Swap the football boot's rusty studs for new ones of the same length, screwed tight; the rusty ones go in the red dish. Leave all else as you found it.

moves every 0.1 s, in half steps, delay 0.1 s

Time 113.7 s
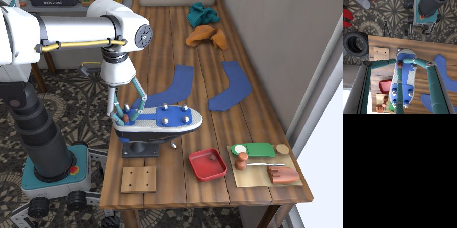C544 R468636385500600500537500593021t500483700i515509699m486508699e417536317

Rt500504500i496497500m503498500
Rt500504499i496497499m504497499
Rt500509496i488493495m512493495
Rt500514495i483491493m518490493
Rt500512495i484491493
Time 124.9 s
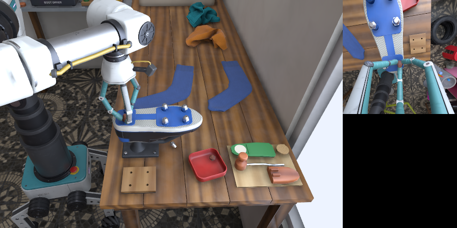C544 R468635385500600500450500414011t500488698i511505698m490506698e421552311

R496498501500362500500t500515495i480489492m519490492
R496496501500362500500t500517494i478488490m521488490
R496498501500360500500t500518493i476487489m522487489
R498498501500360500500m522487490
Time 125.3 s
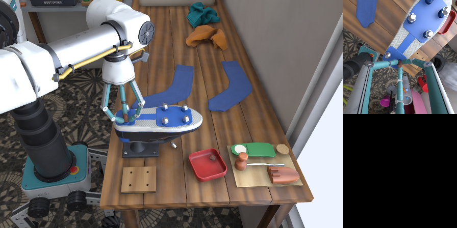C544 R468635385500600500538500407011t500488698i511505699m490506698e421555310

R498498501500360500500e500522494
R498498501500360500500
R498498501500360500500
R498498501500362500500
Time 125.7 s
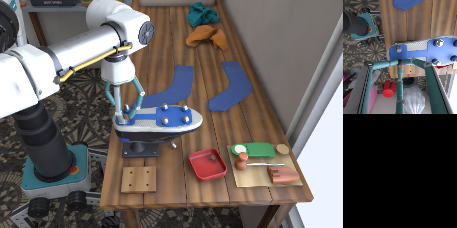C544 R468635385500600500589500455011t500488698i511506699m490506698e421557310

R498498501500362500500t500511497i484491493m515491494
R498498501500368500500e501520496
R498498501500406500500
R496498501498448499500
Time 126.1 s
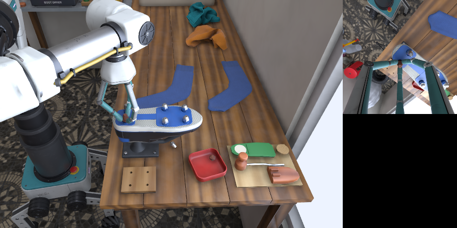C544 R468635385500600500594500533012t500488698i511506699m489506699e421558309

Rt500512496i483490493m517490493
Rt500511496m516490493
R498498501t500513496i481489492m518489492
Rt500515495i479487490m521487490
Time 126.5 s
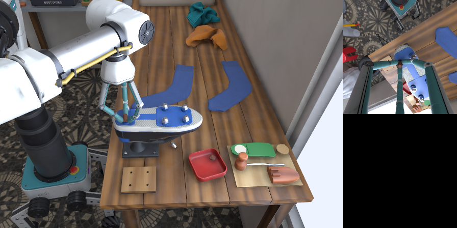C544 R468635385500600500585500553012t500488698i511506699m489507699e422559309

R498498501500502500500t500507498i489493496m511493496
Rt500499500i500500501m500500501
R498496501500526500500t500499500i501501500m499501500
R498492501500570500500t500498500i501501500m499501500
R498488501500608500500t500498500i501501499m498500499
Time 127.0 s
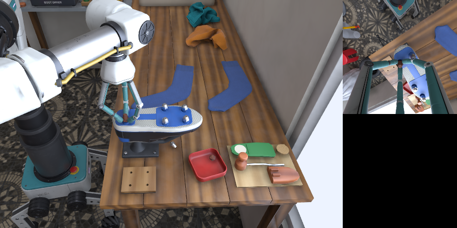C544 R468635385500600500589500546015t500487699i513507699m488508699e422558309

R497486503500630500500t500497500i502501500m498501500
R497486503500636500500t500494500i505503500m495502500e493500496
R498492501500638500500e495506496
R499494502500638500500t500496501m496502500
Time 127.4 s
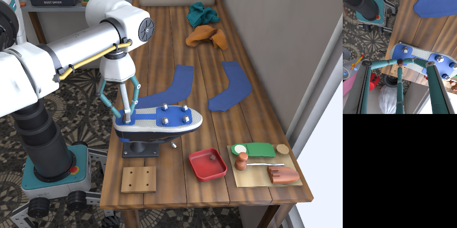C544 R467633385500600500597500474025t500481699i516509699m484509699e421556310

R499496502501640498500t500498501
R498496501501640498500
R498498501500640500500
R498498501500638500500
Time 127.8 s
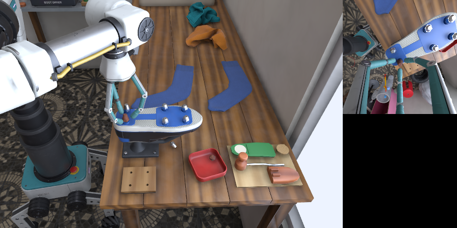C544 R468633385500600500539500408030t500479699i518510699m481511699e420555310

R497498503500638500500e494496498
R497498503498638499500
R498498501498640499500
R498498501500640500500e492496498
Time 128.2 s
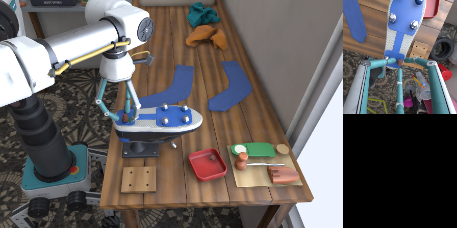C544 R468633385500600500460500408030t500479699i518511699m481511699e420551311

R499496502500640500500
R498496501500640500500e494498498
R498498501500638500500
R497498503500638500500
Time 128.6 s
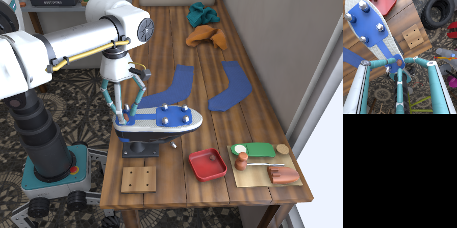C544 R468633385500600500409500458030t500479699i518511699m481511699e420550311

R497498503498638499500
R497496503498640499500e495484505
R498498501498640499500
R498500501500640500500
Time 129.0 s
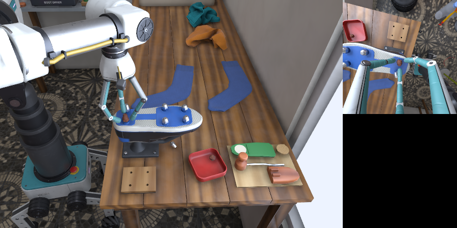C544 R468633385500600500411500546030t500479699i518511699m481511699e419545313

R498504501500640500500
R499506502500640500500
R499508502501638498500
R499506502501614498500t500505500i496498500m504498500e494482509
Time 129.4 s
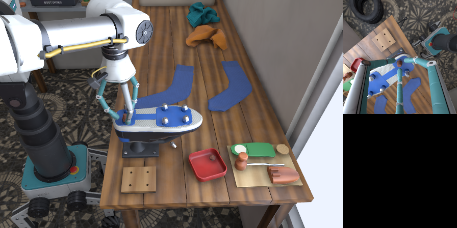C544 R468634385500600500463500593030t500479699i518511699m481511699e418541314

R498504501500570500500m508495500
R498500501500530500500t500505500i496498500m504498500
R498498501500506500500t500505500i496498500m504498500
R497498503500474500500i496498500
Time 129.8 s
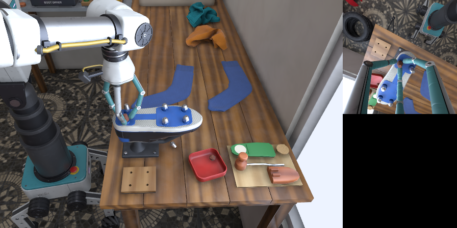C544 R468635385500600500502500600018t500485700i514508699m487508699e417538316

R497498503500430500500t500505498i494496498m507496498
R497498503500392500500t500510496i487492495m515491494
R498498501500372500500t500513495i485491493m518491493e506546479
R498496501500364500500m518491493
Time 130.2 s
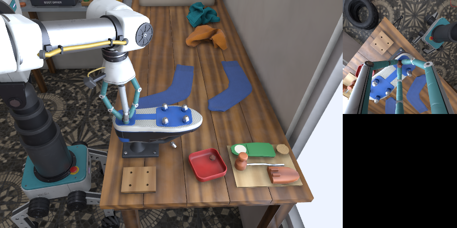C544 R468635385500600500453500588012t500487699i510506699m488506699e418542314

R498496501500362500500m518492493
R497496503500360500500
R497496503500360500500i487491494
R497496503501360498500e500536485
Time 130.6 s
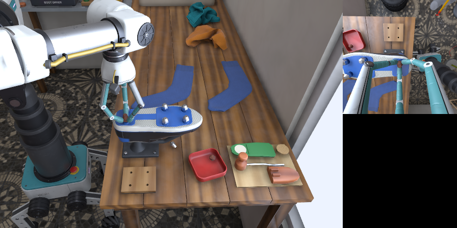C544 R468635385499600500404499527012t500487699i510506698m489506699e419546313

R497496503501362498500t500515495i484490493m520491492
R497496503500362500500t500512496i486492494m517492493
R495498503500360500500
R496496501500360500500t500513495i484491493m518491492e499532487
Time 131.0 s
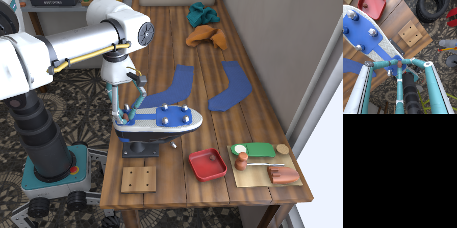C544 R468635385500600500409500457012t500487699i511506698m489506699e420549312

R496498501500360500500t500515494i481490492m520489491
R498498501500360500500t500518493i478489490m522488490
R498496501500362500500t500519493i477488490m523487490
R496496501500362500500t500518493m523487489e500528492
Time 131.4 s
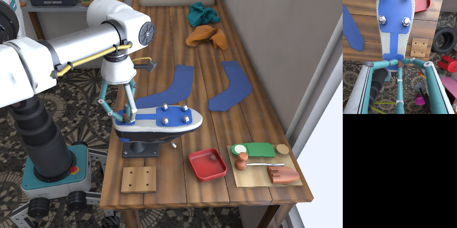C544 R468635385500600500469500405011t500488698i511506698m490506699e421552311

R496496501500362500500
R496496501500360500500
R496498501500360500500
R496496501500360500500
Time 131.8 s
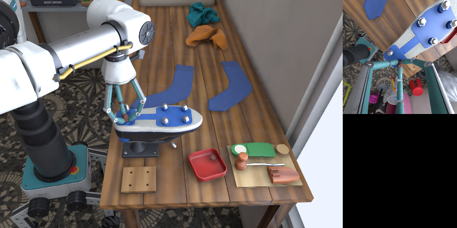C544 R468635385500600500548500412011t500488698i511506698m490506699e421555310

R498496501500360500500
R498498501500360500500e500526492
R498498501500360500500
R498498501500360500500t500514495i480489491m519487491
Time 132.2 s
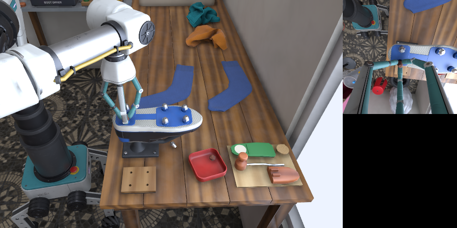C544 R468635385500600500597500475011t500488698i511506698m490507699e421556310

R498496501500362500500t500511496i484491493m516490493
R498496501500386500500
R498498501500428500500
hold
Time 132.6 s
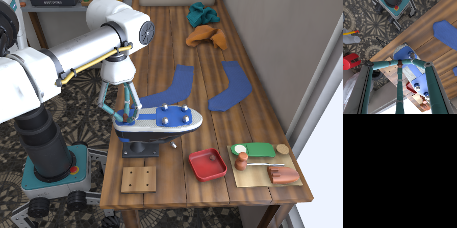C544 R468635385500600500587500550012t500488698i511506698m489506699e422558309

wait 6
R496498501
hold
hold
Rt500508498i488493495m513492495
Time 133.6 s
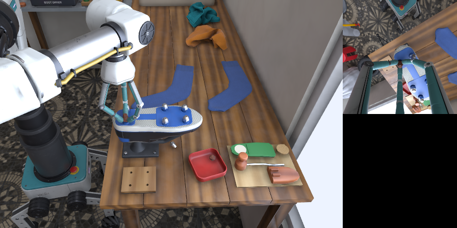C544 R468635385500600500584500554012t500488698i511506698m489507699e422558309

R498498501500510500500t500503500i496497499m504497499
R498494501500548500500t500499500i501500500m499500500
R498490501500590500500t500499500m499500500
R498488501500620500500t500498500i501501500m498500500e493500496
R498486501500634500500t500498500i501502500m498501500e494500498
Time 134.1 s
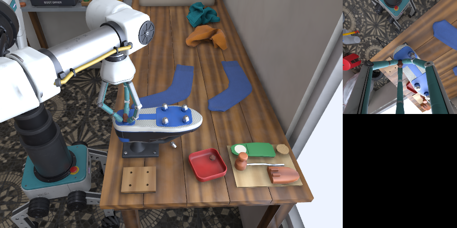C544 R468634385500600500594500533015t500487698i513507699m488508699e421558309

R498488501500638500500t500494500i504503500m495502500e494500498
R498492501500638500500i505504500m495503500e494500498
R497496503500638500500t500495501i504502500m496502500e496500499
R497498503500640500500
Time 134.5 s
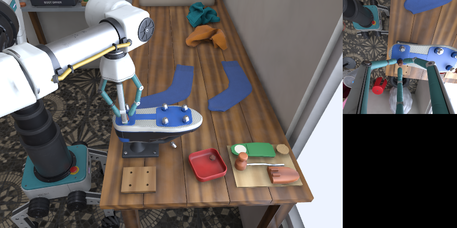C544 R468633385500600500590500457026t500481699i517510699m483510699e421556310

R498498501498640499500
R499496502498640499500t500499500
R498496501500638500500e492498498
R499496502501638498500
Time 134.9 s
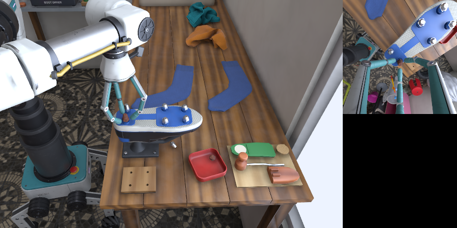C544 R468633385500600500530500405030t500479699i518511699m481511699e421553310

R498498501501640498500
R498498501500640500500e494500498
R497498503500640500500
R497498503500638500500
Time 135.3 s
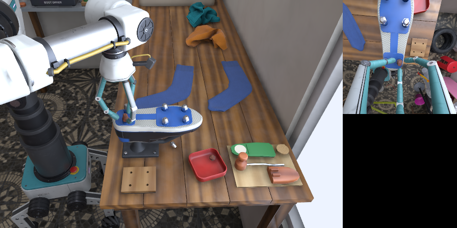C544 R468633385500600500451500413030t500478699i518511699m481511699e420552311

R498498501500638500500
R498496501500638500500e493486504
R498498501500640500500e495488505
R499498502498640499500
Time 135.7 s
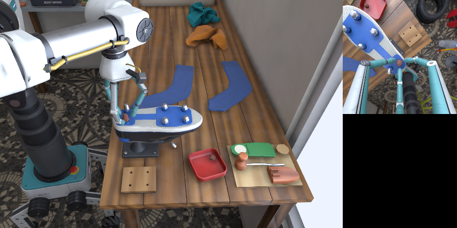C544 R467633385500600500403500475030t500478699i518511699m481511699e419549311

R498498501498640499500
R497498503500640500500e493484504
R497500503500640500500
R498506501500638500500
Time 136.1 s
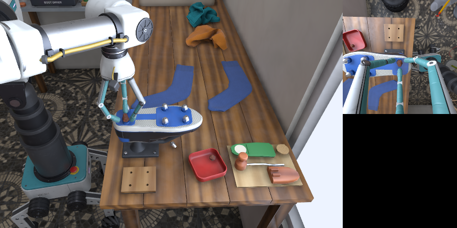C544 R468633385500600500422500562030t500478699i518511699m481511699e418543313

R499508502500638500500
R498508501500632500500t500502500i498499500m502499500e494480509
R498504501500594500500t500505500i496498500m504498500e495490503
Rm504498500
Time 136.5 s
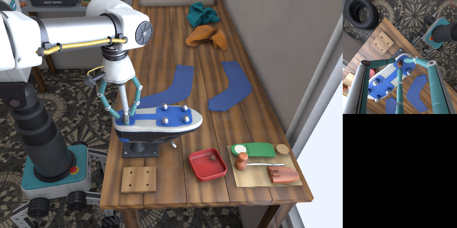C544 R468635385500600500488500599028t500480699i517510699m482510699e417538316

Rt500505500i497498500m504498500
R497498503500494500500t500505500i497498500m504497500
R498498501500452500500i497498500m504498500
R498498501500408500500t500502499m503498499
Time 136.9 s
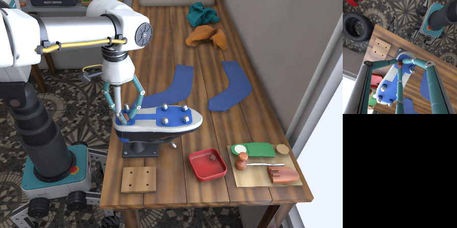C544 R468635385500600500501500600018t500486699i514508699m486508699e417538316

R498498501500378500500t500507497i491495497m511494496
R497498503500366500500t500511495i486492494m516492493
R497498503500362500500t500513495i485490493m519492492e505544481
R497498503500362500500t500512496
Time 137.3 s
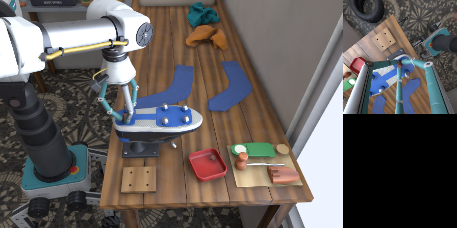C544 R468635385500600500435500576013t500488698i510506698m487506699e419543314

R497498503500362500500t500513495i485491493m519492492
R495496503501362498500t500515494i482490492m521491491
R495496503501360498500t500517494i479488491m523489490
R496496501500360500500t500518494i478488490m524488490
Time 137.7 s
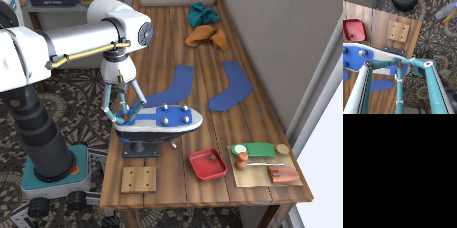C544 R468635385500600500401500516012t500488698i511505698m489506698e419547312

R495496503500360500500e503532490
R495496503500360500500
R496496501500360500500
R496498501500360500500
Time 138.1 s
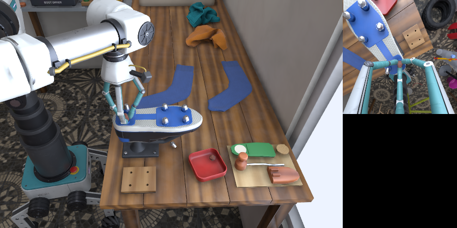C544 R468635385500600500427500431011t500488698i511505698m489506698e420551311

R496498501500362500500
R496498501500362500500e500526492
R496498501500360500500
R496498501500360500500i476489490m522487490
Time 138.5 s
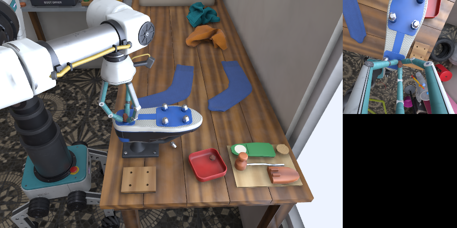C544 R468635385500600500500500400011t500488698i511505698m490506698e421554310

R496496501500360500500
R496498501500360500500e500526492
R496498501498360499500
R498498501498362499500
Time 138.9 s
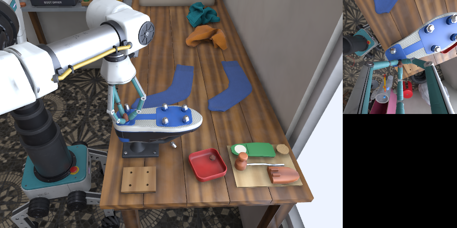C544 R468635385500600500566500425011t500489698i512505698m490507698e421555310

R498498501500362500500i475489489m521485490
R498498501500360500500
R498498499500360500500t500510497i483493493m514490494
R498498501500368500500e500520494
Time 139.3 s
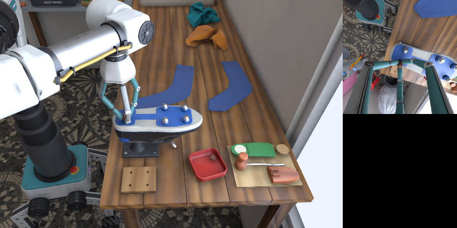C544 R468635385500600500600500506011t500489698i511506698m489506699e421557310

R498498501500406500500
Rt500511496i484492493m516491493
Rt500512496i484490493m518490493
R498498501498494499500t500511496i485491493m517491493
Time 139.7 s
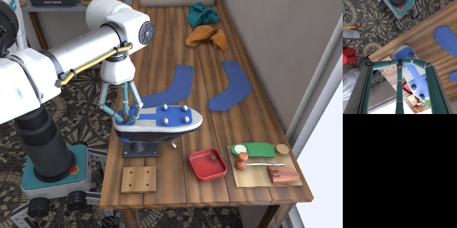C544 R468635385500600500585500553012t500488698i510507698m488506699e422559309

hold
hold
hold
R498498501500502500500t500505498i492495497m508495497
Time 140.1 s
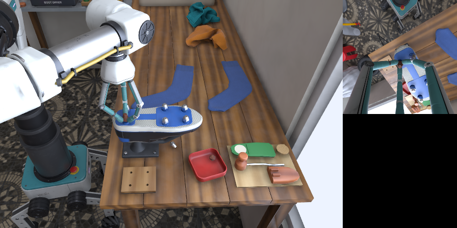C544 R468635385500600500583500555012t500489698i511507698m489506699e422558309

R498498501500510500500t500499500i500500501m500499500
R498494501500546500500i501500500m499500500
R498490501500584500500t500499500i501501500m499501500
R498486501500614500500t500498500i501501499m498501500
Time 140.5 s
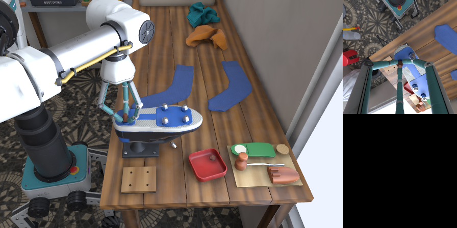C544 R468634385500600500594500535016t500487698i513507699m487507699e422557310

R498484501500626500500t500497500i501502500m498501500
R498488501500630500500t500494501i505503500m495503500e493502496
R498492501501632498500t500494501e491504495
R498496501501632498500i504502501e494506498
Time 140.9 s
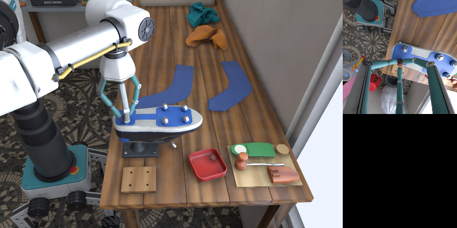C544 R468633385500600500596500472025t500482699i516510699m483510699e421556310

R497496503500632500500t500498500
R497496503500632500500t500499500
R499496502500632500500
R498498501500632500500e494500498
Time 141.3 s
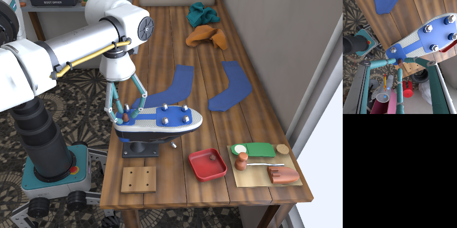C544 R467632385500600500549500413030t500479699i519511700m481511699e421554310

R499498502500632500500
R498498501498632499500t500499500
R498498501498632499500
R497496503498632499500e496496499
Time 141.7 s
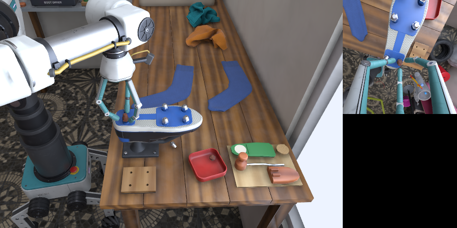C544 R468632385500600500465500406031t500478699i519511700m481511699e420551311

R497498503501632498500
R498498501501632498500
R498498501500632500500
R498500501500632500500
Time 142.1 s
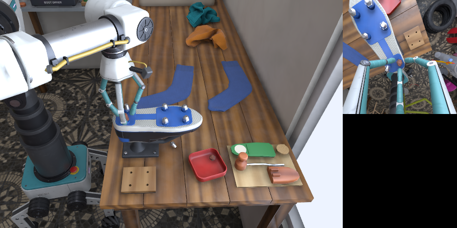C544 R468632385500600500409500458031t500478699i519511700m481511699e419549311

R497506503500632500500
R499508502500632500500
R498508501500624500500t500502500i497498500m502499500e495490503
R498506501500588500500t500508500i495497500m504498500e498498501
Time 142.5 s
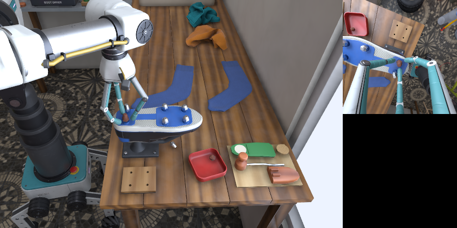C544 R468634385500600500403500523031t500478699i519511700m481511699e419546312

Rt500509500m504498500
Rt500504500i495497500m504498500
R499496502500494500500t500499500i496498500m504498500
R497496503500456500500t500501500i499499500m500499500
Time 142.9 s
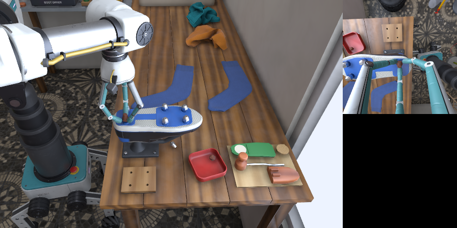C544 R468635385500600500413500549017t500485699i512507700m487508699e418545313

R497498503500414500500t500508498i493496497m507496497
R498498501500384500500t500514496i485491494m515492494
R498498501500372500500
R497498503500370500500t500514495i485491493m516491494e504534486
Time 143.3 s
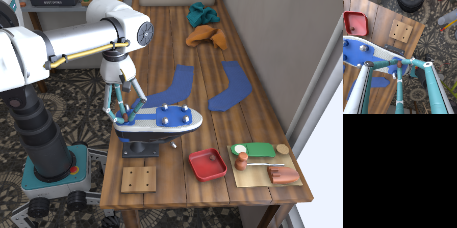C544 R468635385500600500400500494013t500487699i510506699m488506698e419547312

R497498503500368500500t500515495i485490493
R497498503500368500500t500517493i482489491m518490492
R495496503500368500500t500518493i479487490m520488491
R495496503500368500500t500520492i477486489m522487490
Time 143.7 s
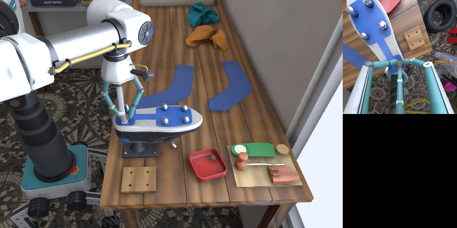C544 R468635385500600500426500433012t500487699i510506699m489506698e420550311

R495496503500368500500
R495498503500368500500e499532487
R495498503500368500500
R496498501500368500500
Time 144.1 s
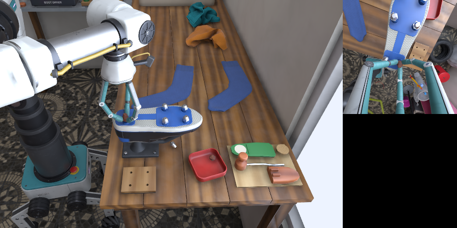C544 R468635385500600500503500400011t500488698i510506699m489507698e421553311

R496496501500368500500
R496496501500368500500
R496498501500368500500
R496498501500368500500
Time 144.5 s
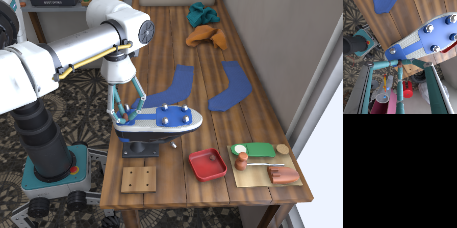C544 R468635385500600500572500430011t500488698i510506699m489507698e421555310

R496498501500368500500
R496498501500368500500t500518493m521485490e498522493
R496498501500368500500
R496498501498368499500
